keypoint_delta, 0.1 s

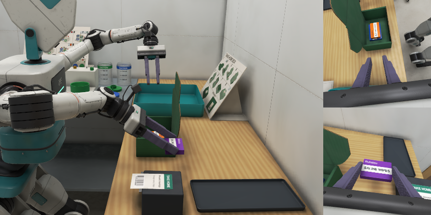R 48 442 920, 83 55 3, 3 0 -100, 84. L -27 363 1383, 9 83 -54, -100 6 -7, 31. Camera 564, 1 33 94, 100 -3 0

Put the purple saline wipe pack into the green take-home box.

R481502542500501495500501504 L500500500
